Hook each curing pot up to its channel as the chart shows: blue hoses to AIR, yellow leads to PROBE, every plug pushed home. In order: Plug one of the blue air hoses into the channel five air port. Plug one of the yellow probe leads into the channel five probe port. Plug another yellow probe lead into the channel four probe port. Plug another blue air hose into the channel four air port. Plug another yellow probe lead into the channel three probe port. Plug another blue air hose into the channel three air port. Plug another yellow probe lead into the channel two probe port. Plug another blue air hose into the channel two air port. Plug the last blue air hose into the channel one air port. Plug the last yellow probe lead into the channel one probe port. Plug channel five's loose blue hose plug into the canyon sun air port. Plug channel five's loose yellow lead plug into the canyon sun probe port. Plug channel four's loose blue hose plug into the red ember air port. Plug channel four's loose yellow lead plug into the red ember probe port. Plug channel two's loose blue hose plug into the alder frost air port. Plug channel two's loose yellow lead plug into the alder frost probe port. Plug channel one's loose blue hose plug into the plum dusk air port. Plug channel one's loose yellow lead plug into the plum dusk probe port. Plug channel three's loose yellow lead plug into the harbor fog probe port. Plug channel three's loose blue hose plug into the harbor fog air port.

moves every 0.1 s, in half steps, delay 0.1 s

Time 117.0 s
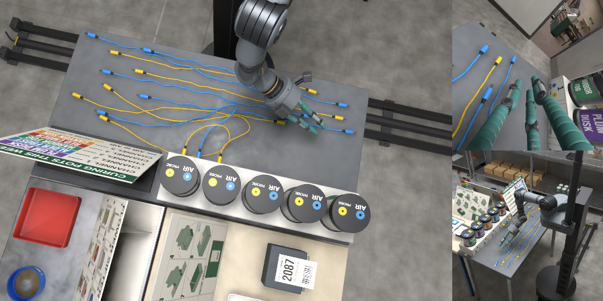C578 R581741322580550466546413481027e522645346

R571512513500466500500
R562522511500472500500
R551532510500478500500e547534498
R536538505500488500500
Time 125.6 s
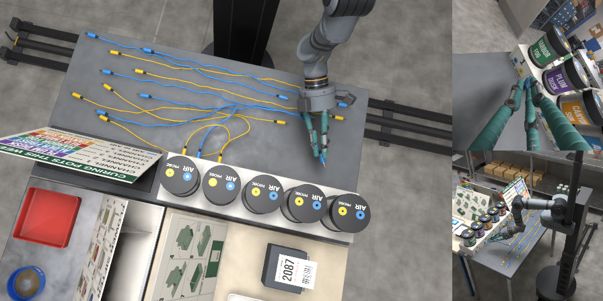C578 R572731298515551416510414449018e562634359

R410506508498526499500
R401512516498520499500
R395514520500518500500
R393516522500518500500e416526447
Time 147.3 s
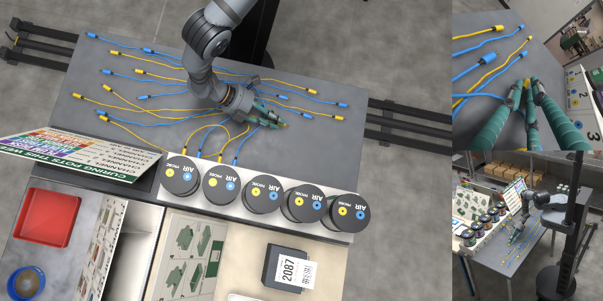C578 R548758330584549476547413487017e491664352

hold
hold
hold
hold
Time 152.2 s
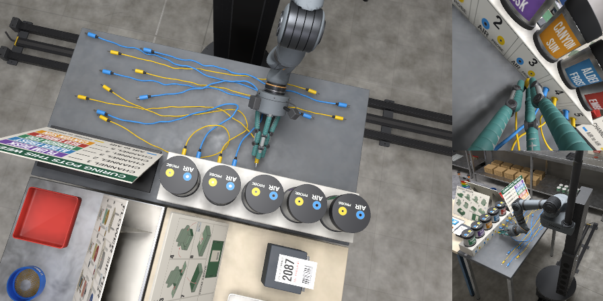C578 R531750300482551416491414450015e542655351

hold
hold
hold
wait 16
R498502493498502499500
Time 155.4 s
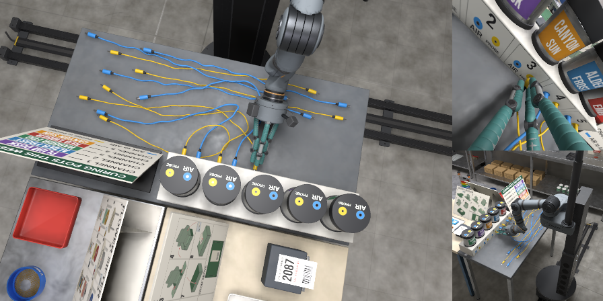C578 R530751295482550415491414451015e542655350

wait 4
R500500494
R498498485
R496496478
R495496475
R495496475
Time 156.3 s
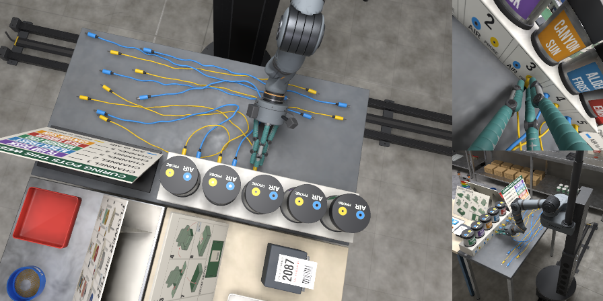C578 R530751294482551416490414450015e542654349

R495496475
R496496478
R496494480
R496494478
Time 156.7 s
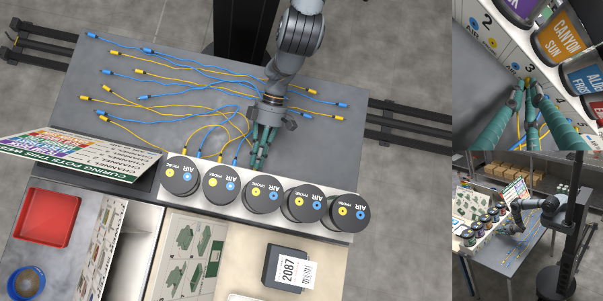C578 R529751292482552416490414449015e541654348

R495494475
hold
R496494474
hold
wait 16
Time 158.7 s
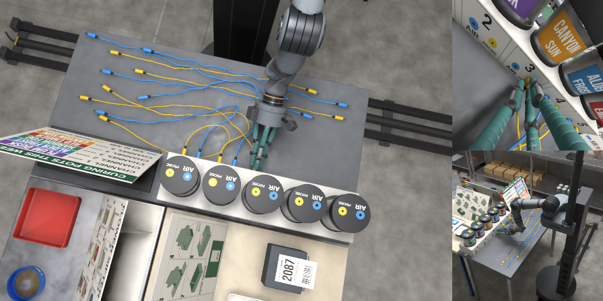C578 R529751292482552417490415448016e541654348

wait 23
R496496484
R498498493493500502512
R499500496
R500500500496500501512
R503496509
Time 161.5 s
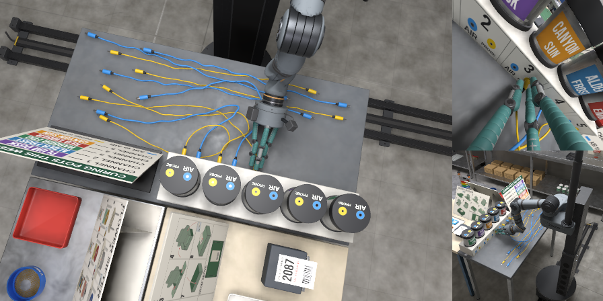C578 R529751292482550415491413451026e542655349

R504488516
R504474526
R507464538500498500497
R514456544500494500500
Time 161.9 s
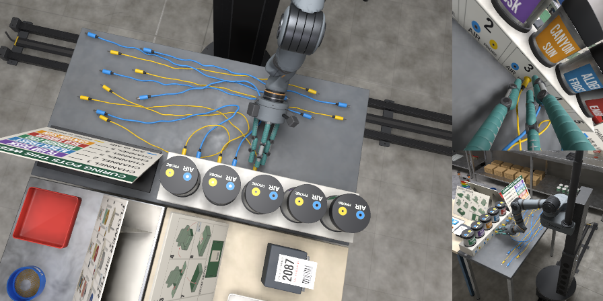C578 R530747296482550415491413451029e541651350

R519458548500488500500
R522468544500480500500
R524482539500472500500
R525492533500466500500
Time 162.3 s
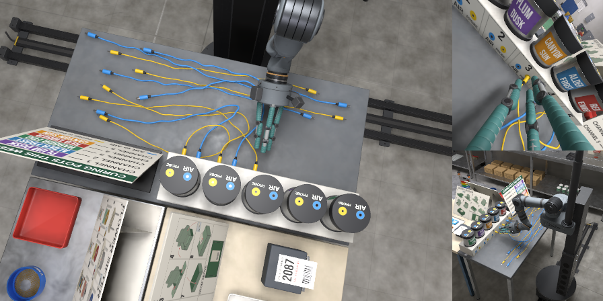C578 R534739306492550414496414450027e534645353

R529498530498462499500
R530500530499462498500
R530500532499460498500
R532498533501460498500
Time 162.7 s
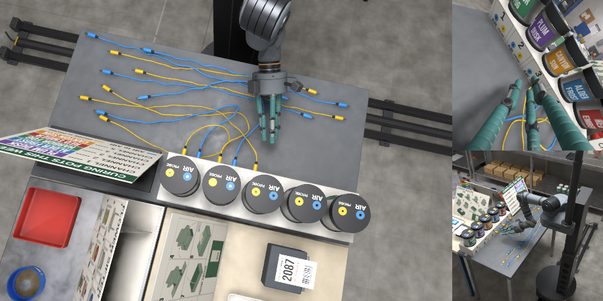C578 R540738313514550415510413451027e514648356

R532498533501460498500
R530500532501460498500
R529502534501458498500
R529504536501458498500e457492524
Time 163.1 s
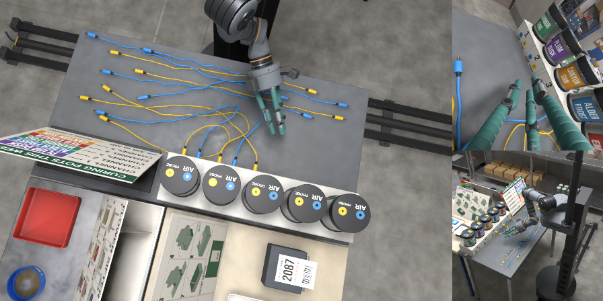C578 R547738320537550422522413455027e499648361

R528506540500460500500
R529506542500460500500
R529508542502460501500
R526512544502460501500
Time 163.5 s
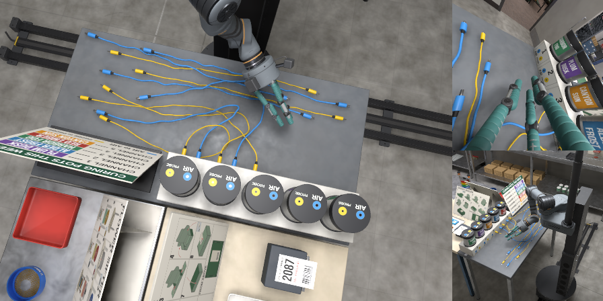C578 R553739328558549435534413464027e494647364

R524512543502462501500
R526512544502462499500
R527514542502462499500
R524524532500468500500
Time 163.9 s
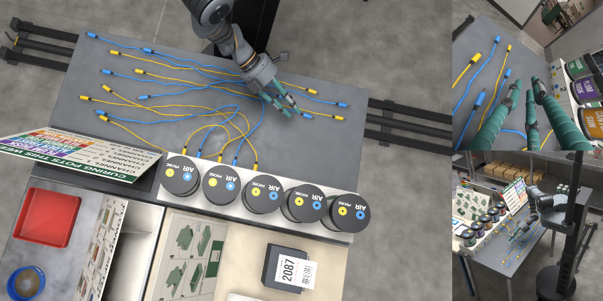C578 R559742337574549454542413474027e491649361

R522532524500476500500e519526487
R519540514502486501500
R515542505501494502500
R511534499499498502500
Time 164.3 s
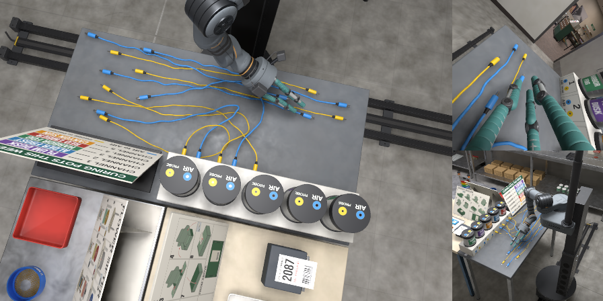C578 R563749342580549466545413481027e495656359

R505522497
R501510498
R500504500
hold
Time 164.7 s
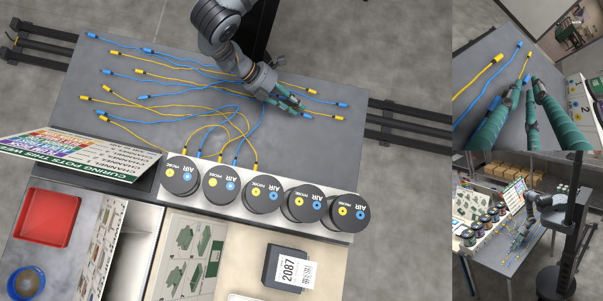C578 R564753341580549466546413481027e496659359

hold
hold
R505500497
R507500496500498500500
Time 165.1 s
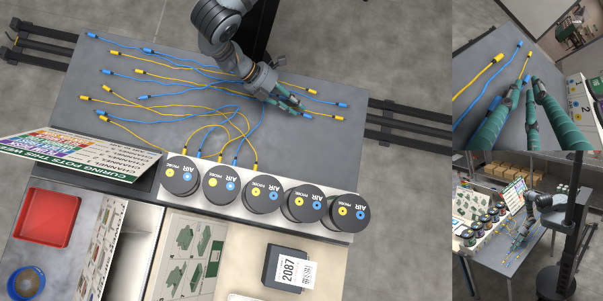C578 R564753341580550466546413481027e496659358

R510502495502496501500
R511502493
R511502493500498500500
R510502495
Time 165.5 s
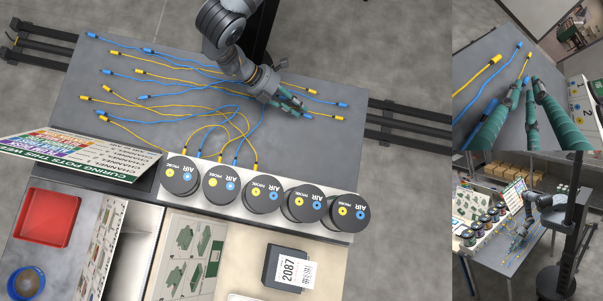C578 R567754340580550468547414481027e499659356

R509504497500498500500
R510504495
R510502495500498500500
R510502495500498500500
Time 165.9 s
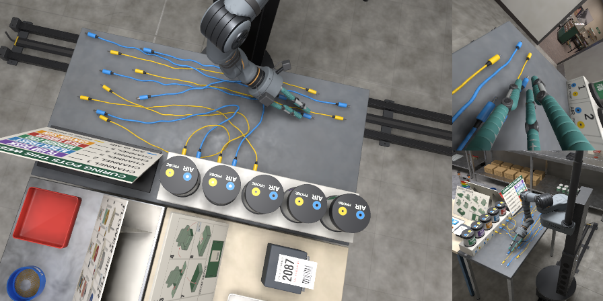C578 R569754339581550469547414482027e502659354

R507502496500498500500
R505506497
R502508499
R501510498
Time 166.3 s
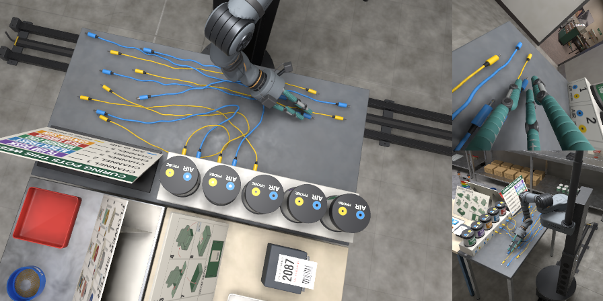C578 R570755338581550470547413482027e504660353

R502510499
R502510499
R502508499
R502508499
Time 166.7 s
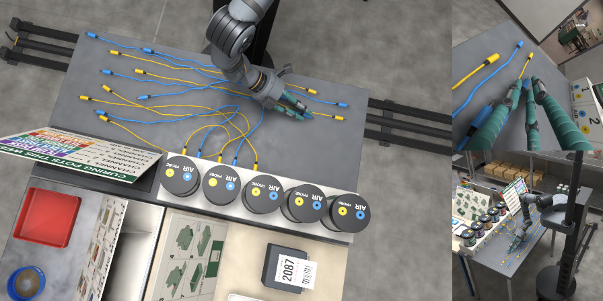C578 R571757338581550470547413483026e504662353

R500500500
hold
hold
R500500500
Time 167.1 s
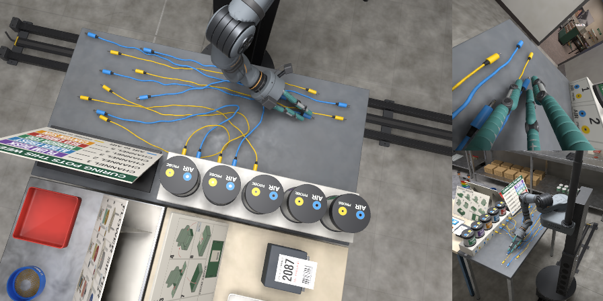C578 R571757338581550470547413482026e504662353

hold
hold
R500502500
R500506500500500500474
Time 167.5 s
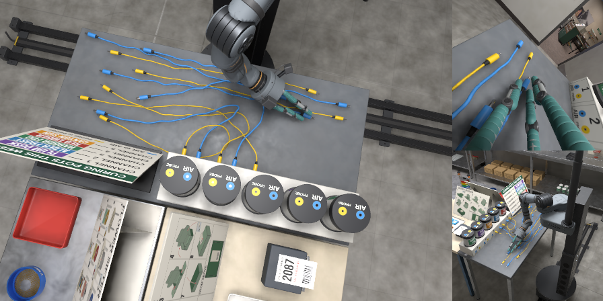C578 R571757338581550470547413482026e504662353

R500508500
R499508498
hold
R499506498
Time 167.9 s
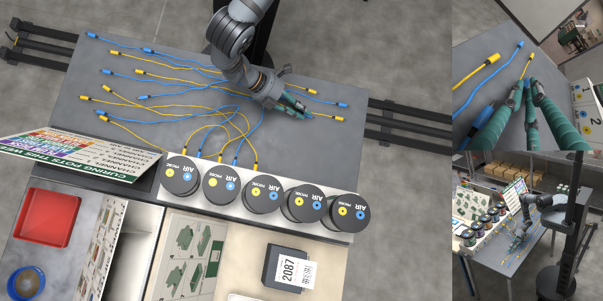C578 R571758338582550470546413483018e504663353

hold
hold
hold
hold
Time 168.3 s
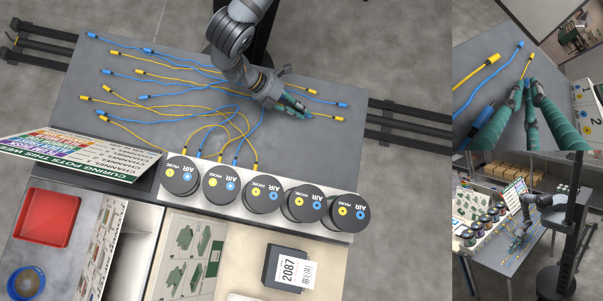C578 R571758338582549470546413483017e504663353

hold
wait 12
R499494498
R499480498
R499462496499504502500
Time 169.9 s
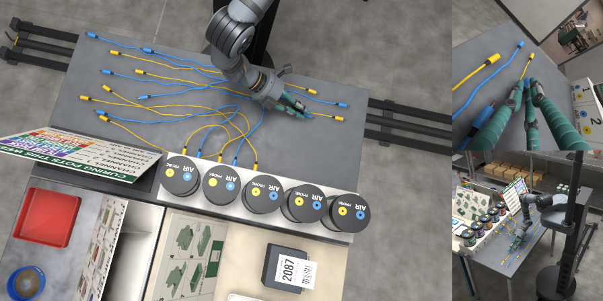C578 R570757338581550470547414482017e504661352

R495450494498510499500
R491452489498518499500
R489460482499526498500
R486472479499532498500e498484529
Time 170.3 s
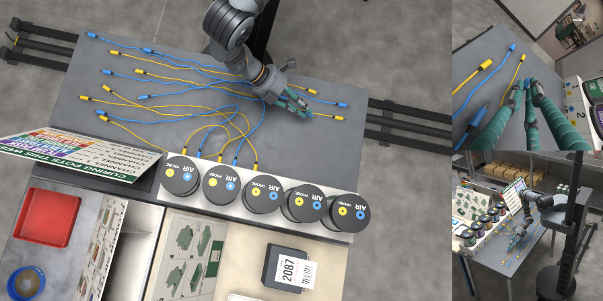C578 R569747336577551462546414478017e502652354

R482482478498536499500
R480484477500538500500
R479484475500540500500
R479486475498538499500
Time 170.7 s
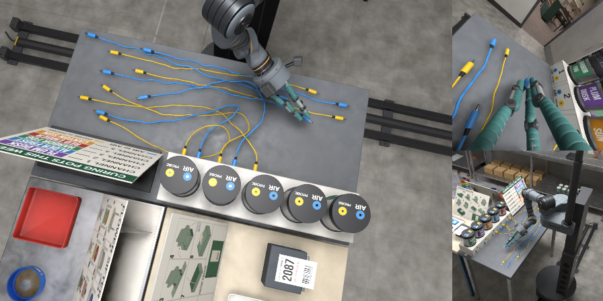C578 R565742331564551442538414467017e503650359

R480486477498538499500
R480484477500540500500
R480486477500540500500e550500488
R479490475498538499500e560504487
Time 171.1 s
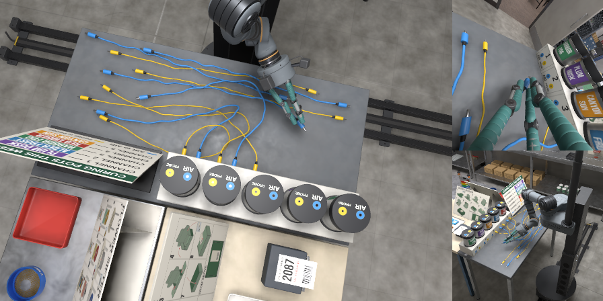C578 R560739326545551427527414457017e510650358

R476492470498540501500e579504482
R474498463498540501500e597502477
R471506458498540501500e611492486
R470510453498540501500
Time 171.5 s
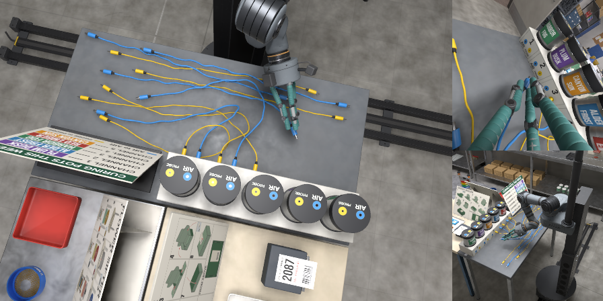C578 R555738319523551417514414451017e528650354

R469508451498542501500
R468508448498542499500
R470512449500540500500
R473518452500536500500
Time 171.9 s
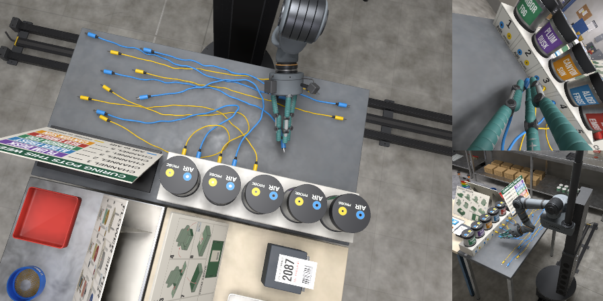C578 R548740308498550413500413450017e548648353

R479524454500530500500
R485532460500520500500
R490538465500510500500
R493532475
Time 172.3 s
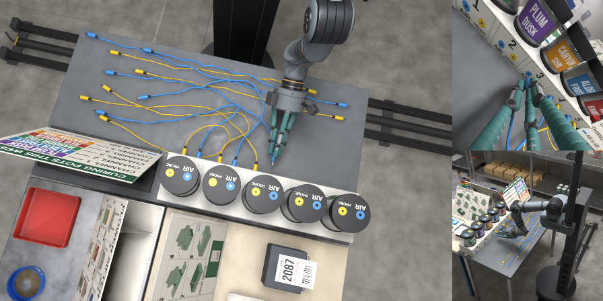C578 R543746299481549415491413452017e557653352

R498522485
R500510494
hold
hold
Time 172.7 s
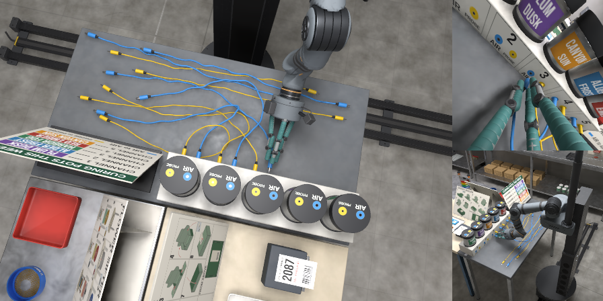C578 R542750297481549415491413452017e556655352

hold
hold
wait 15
R500500492
R500502485502498499500
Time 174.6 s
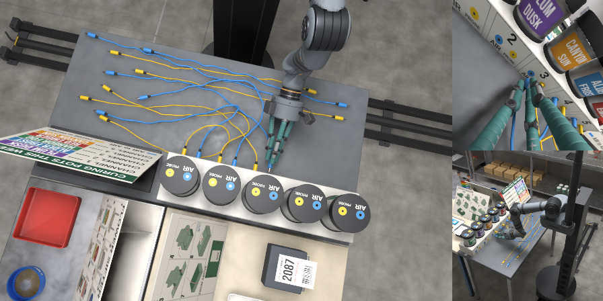C578 R542750296481549415491413452017e556655352

R500502485
R499500489
R498500493
R498500493
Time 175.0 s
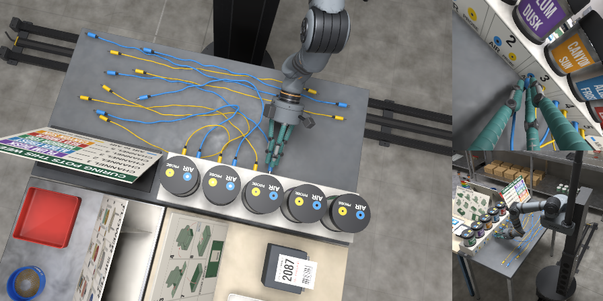C578 R542750294482550415491414451017e555655350

R498500493
R499498489
R499500491
R499500491
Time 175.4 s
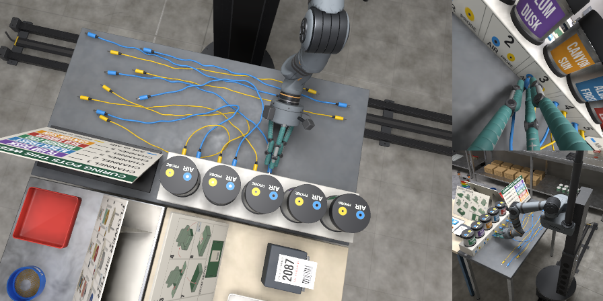C578 R542750293482551416490414450017e555654350

R499500491
hold
hold
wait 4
R496498484
